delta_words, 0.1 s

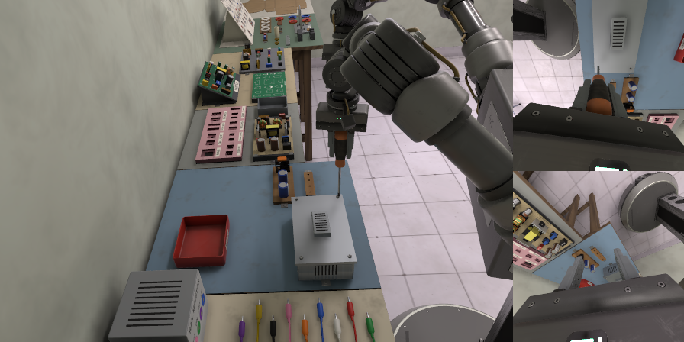R 204 549 1118, -13 94 -31, 92 0 -39, 55. L 149 548 759, 0 100 0, -96 0 27, 29. Camera 782, -6 61 79, 100 10 0

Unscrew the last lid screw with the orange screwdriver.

R right 0 L up 2 near 24 cw 27 close 29
